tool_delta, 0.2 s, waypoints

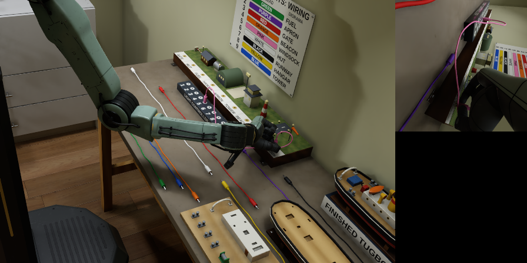R 349 861 1097, 88 47 11, -15 6 99, 0, tips 19 44 127, 24 67 131, 8 54 76, -14 52 68. Base. Camera 916, 6 60 79, 99 -10 0

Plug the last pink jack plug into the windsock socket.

R510501504500501500501t505516491i504482487m500500500r500499500 B500500500
